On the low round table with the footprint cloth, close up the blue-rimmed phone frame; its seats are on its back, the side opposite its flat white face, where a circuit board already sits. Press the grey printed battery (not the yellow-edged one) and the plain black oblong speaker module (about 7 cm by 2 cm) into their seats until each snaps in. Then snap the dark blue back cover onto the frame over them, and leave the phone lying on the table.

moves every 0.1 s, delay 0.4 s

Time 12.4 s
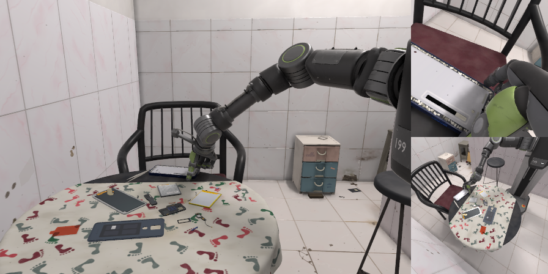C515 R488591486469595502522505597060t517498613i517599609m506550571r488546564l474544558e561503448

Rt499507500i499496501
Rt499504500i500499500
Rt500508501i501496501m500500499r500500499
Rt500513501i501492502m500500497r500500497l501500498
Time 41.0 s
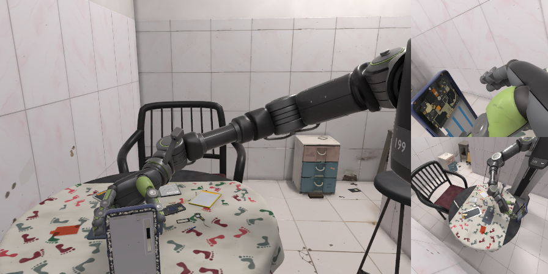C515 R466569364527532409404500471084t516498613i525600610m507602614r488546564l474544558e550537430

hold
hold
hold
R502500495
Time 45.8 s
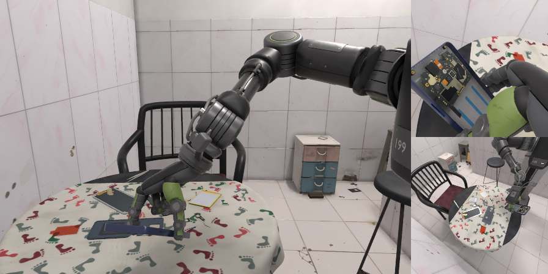C515 R477570366495593464408509538074t516506614i526597611m507595614r488546556l475544552e544494433

R506512508514519491500e482507471
R505514508512520491500e484510472
R505516508511521490500e485513471
R505517509510522489500e487517473
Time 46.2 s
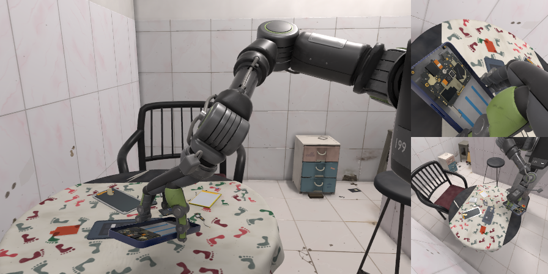C515 R480572370497599490420504560074t516506614i526597611m507595614r488546556l475544552e537492422

R505518509509523489500
R505519508508521490500
R504518506507517492500
R503517505505512494500
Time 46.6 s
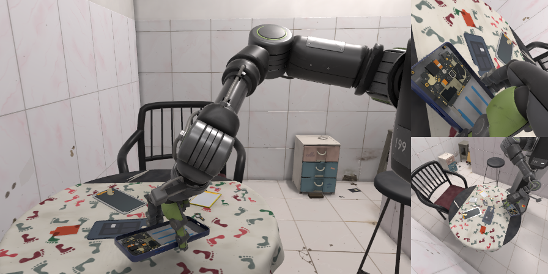C515 R482579374510599504440503580074t516506614i526597611m507595614r488546556l475544552e532497411

R502516503
R501513501501502500500
R500507500
hold
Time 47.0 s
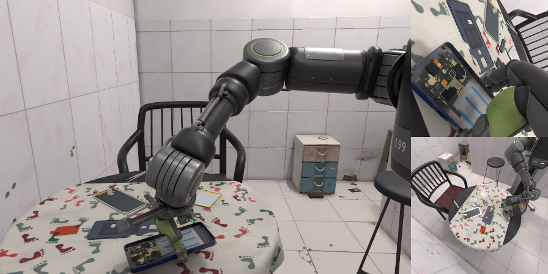C515 R483586377523597509462500592074t516506614i526597611m507595614r488546556l475544552e529504402

hold
hold
hold
hold
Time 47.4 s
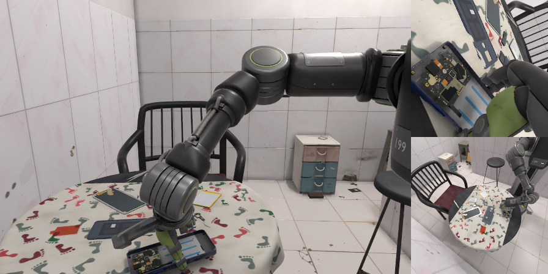C515 R483590378524597510463500593074t516506614i526597611m507595614r488546556l475544552e528507400

R501500499t503523499i498493502m500487501r499501499l500501500
Rt504541492i498485502m499478499r499501500
R501501499t506555483i498477503m499471497
R500501500t504543491i499483503m500478499r500501500
Rt501514500i500495501m500493500r500500499
R501500500t500498500i501501500m500501500
Rt500498500i501502500m500502500r500499500
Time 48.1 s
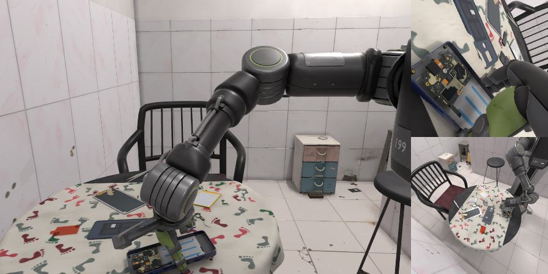C515 R483590378524597510463500593073t517506614i525596611m506594614r488547556l475545552e528507400

R501499499500500499500t500498500i500503499m500503500
Rt500499500i500503499m500503500
Rt500498500m500503500
Rt500498500m500504500r500500501l500499501
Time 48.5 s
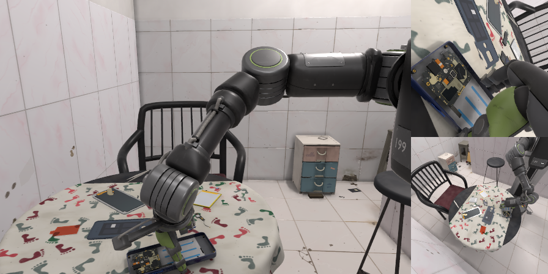C515 R483590378523597510463500593076t516504614i525597611m506595614r488547556l475545552e528507400

Rt500497500m500504500r500500503l500498502
Rt500497500l500499504
hold
R500500500r500500504
R500500501r500500504
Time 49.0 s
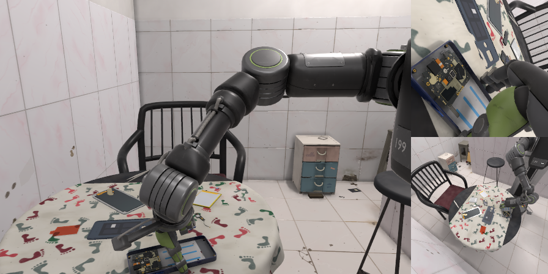C515 R484590378524597510463500593083t516501614i525600610m507600615r488547557l474544552e528507400

Rr500500504l500500501
R500499501l500500502
R500499501
hold
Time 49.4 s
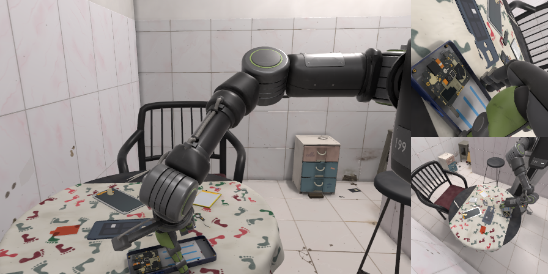C515 R483590378524597510463500593084t516498614i525600610m507602615r488546561l474544556e528507400

hold
hold
R501486499
R501473500500500501500t500503500i501498501m500498500e502486509
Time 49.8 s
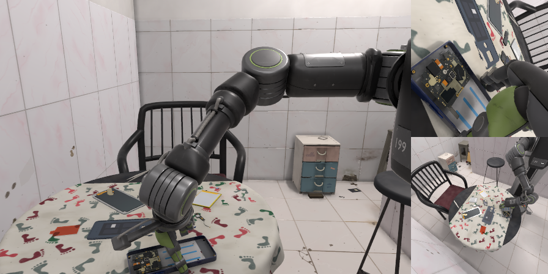C515 R483590378524597510463500593084t516498614i525600610m507602615r488546563l474543557e528507400

R500467505500497502500t500508500i500493503m500492500e504481516
R501472513500493503500t500511500i500490503m500489500
R500478524501485507500t500509500i500491503m500489500
R500483534501480509500t500509500i500492502m500489500
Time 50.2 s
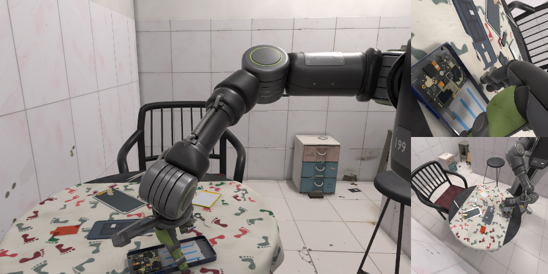C515 R483586378524597509463500593084t516499614i525600610m507602615r488546563l474544557e529504402

R500486540501476511500t500509500i500491502m500489500e524478547
R500487542501475511500t500509499i500491501m500489499e530482549
R500488542501475511500t500508500i500491501m500495500e536487550
R500487541501475511500t500503500i500498501m500496500
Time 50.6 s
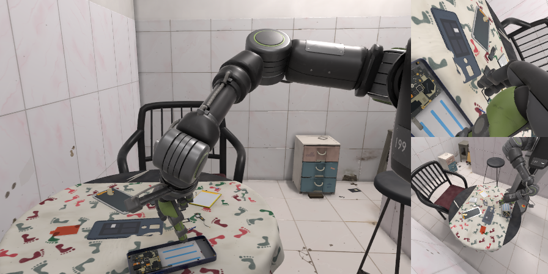C515 R483577387514598513448496585063t516510614i526590613m507589615r488546563l474544557e533495413

R500488541501475511500t500503500i500498500
R500488541501475512500t500503499m500498500
R500489542501476511500t501517496i500493500m500492498r500500498l500500499
R501490542502476510500t500504500i500498500m500497500r500499500l500500501
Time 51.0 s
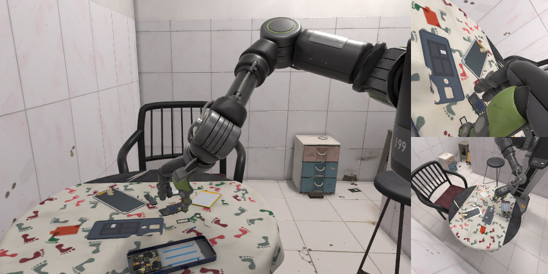C515 R481572404494599516424486563045t516519614i525580614m507580614r488546563l474544558e546489433

R501496542502478507500t500506501i500494500m500493500r500500501
R501502541502479504500t500506502i500494500m500491501r500500501e563553520
R501509542502480500500t500508500m500496500e554560509
R502515545503480497500t500505500i500496500m500495500
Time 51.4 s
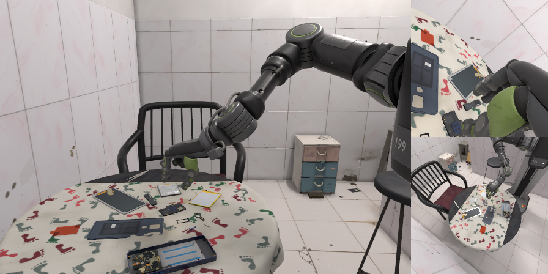C515 R481568420475596511410473535029t517529612i525573614m507574613r488546563l474544557e570494450

R502517544503481496500t500504500i500497500m500497500
R502515540504484496500t500502500
R501511534504487497500t501510497i500497500m500496499r500500499l500500499
R501511530503488497500t500501500i501499500m500499500r501500500
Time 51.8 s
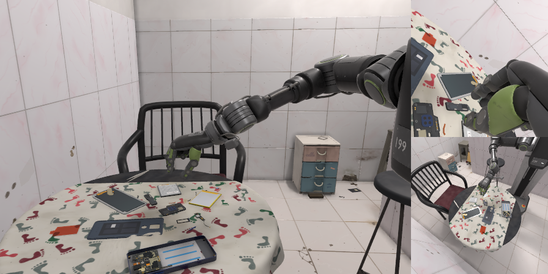C515 R481571436472596506405471508018t516534613i525568613m507568614r488546564l474544558e590513455

R501511528503489496500r501500500
R501511527503489496500r500500501
R502510526503490497500i500501500
R501509526502490497500l500500501
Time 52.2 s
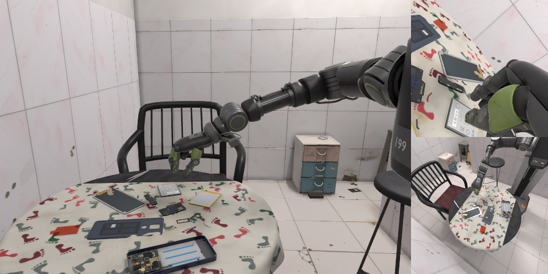C515 R481576451475597504404476488009t517539612i525564613m507564614r488546563l474544558e590512455

R501508521502491498500
R499504511501494499500
hold
hold
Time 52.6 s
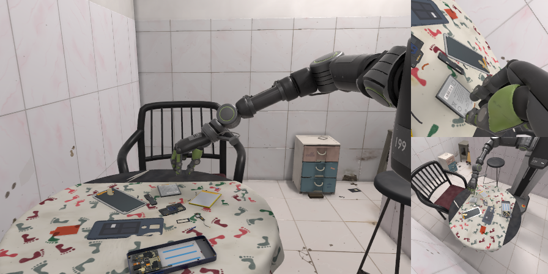C515 R482581462480598505405481475012t516536614i526563613m507565614r488546564l474544558e582507455

hold
hold
hold
hold
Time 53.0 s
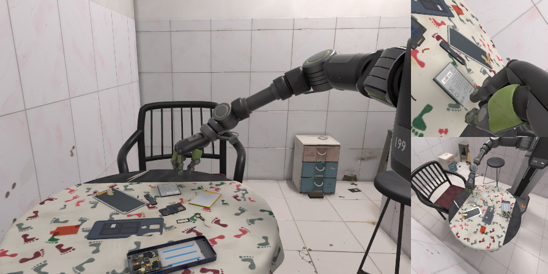C515 R482582465480598505406483470011t516536614i525562613m507565614r488546564l474544558e579507454

R501498498
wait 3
R500507500498500494500
R500515500497500490500
R500517500496500489500
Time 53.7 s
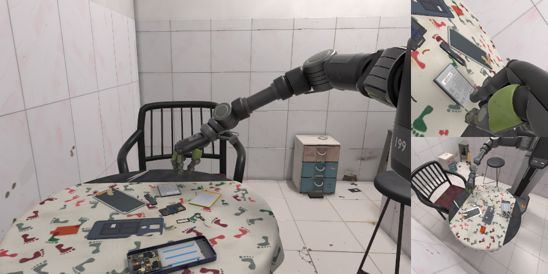C515 R482582465480598504406482470011t516536614i525562613m507565614r488546564l474544558e580507454

R500514500497500492500
R500510499
R501507499500500498500
R501506499
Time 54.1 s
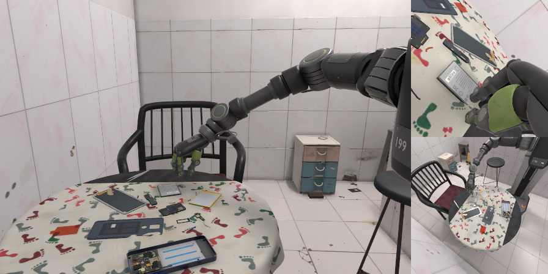C515 R482586465489599502405490470011t516536614i525562613m507565614r488546564l474544558e573506453

R501505500
R501505499
hold
Rt500499500
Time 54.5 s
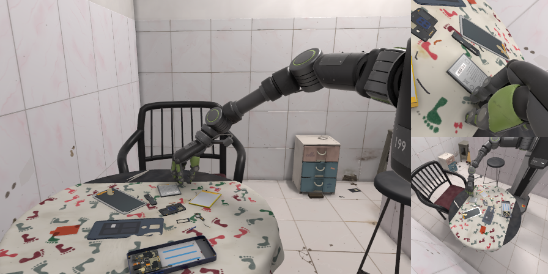C515 R482590465495600500405495470011t516536614i525562613m507565614r488546564l474544558e569506452

hold
Rt499499500
Rt499497500i500504501m500502500
R500504499
R499504499t499495500i500505501m500503500
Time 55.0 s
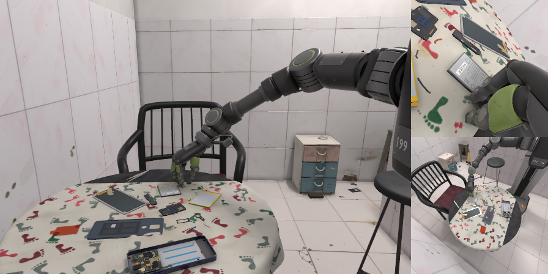C515 R482590465495600500405495470012t516536613i525562613m507565614r488546564l474544558e569507452

R499504499500500499500t499495500
R499504499t499494500i500503500m500503500
R499504499t500494500
R499504499t500493500i500505500m500503500
R499504499501500499500i501505500
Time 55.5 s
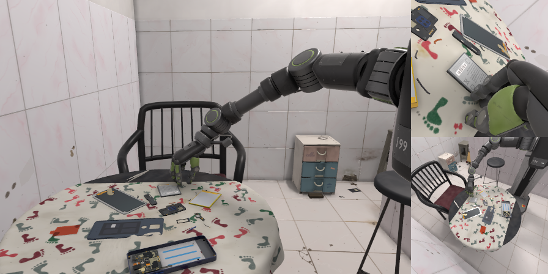C515 R481590465495600500405495470018t516533613i525567613m507567614r488546564l474544558e568507451

Rt499493501i501506501m500505500
R499503499i501507500
Ri501508501m500505501
R500503499t499494502i500507501m501505501
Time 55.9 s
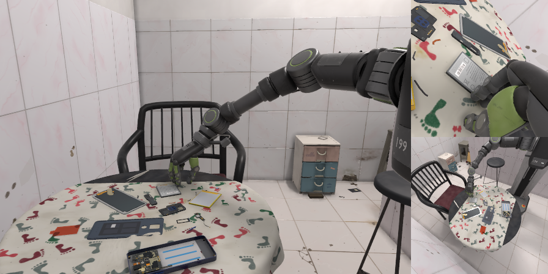C515 R481590464496600500404496471022t516529612i525566613m507569614r488546564l474544558e567506451

Rt500497501m500503501
Rt501509498i499498500m500497499r500500498l500500498
R501504499t502519494i499492499m499491498
Rt502518495r500500497l501500498
